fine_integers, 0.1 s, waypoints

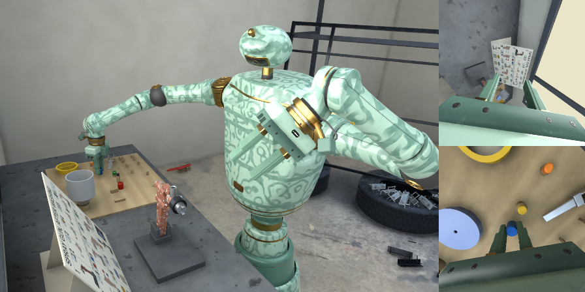R 511 -517 39, 0 0 -100, -71 -71 0, 22. L 439 402 435, 62 -35 -71, 69 -18 70, 52. Base. Camera 805 868 708, -51 -78 -37, -85 53 4
51079,-51716,3935,-29006,12046,-66,2204,43870,40174,43486,19457,13941,4182,5167,0,0,0

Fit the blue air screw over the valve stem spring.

51079,-51716,5335,-29660,10314,-63,46,43868,40194,43456,19421,13970,4109,5167,12,6,0
